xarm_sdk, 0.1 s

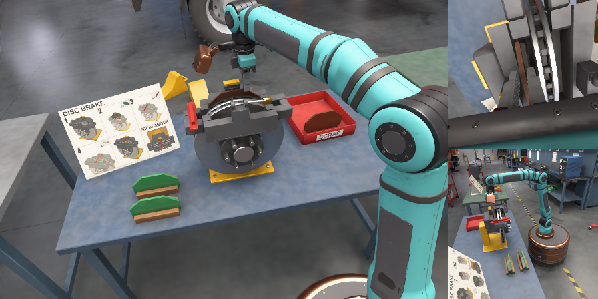R 700 226 372, 0 0 -100, -100 1 0, 14. Base. Camera -136 391 861, 74 -6 -67, -16 -98 -10
arm.set_servo_cartesian([699.8, 225.7, 371.9, -179.8, -0.1, -90.3])
arm.set_gripper_position(107)
base.move(0.0, 0.0, 0.0)

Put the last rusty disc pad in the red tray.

arm.set_servo_cartesian([693.9, 228.9, 360.6, -179.8, 0.2, -90.3])
base.move(0.0, 0.1, 0.0)
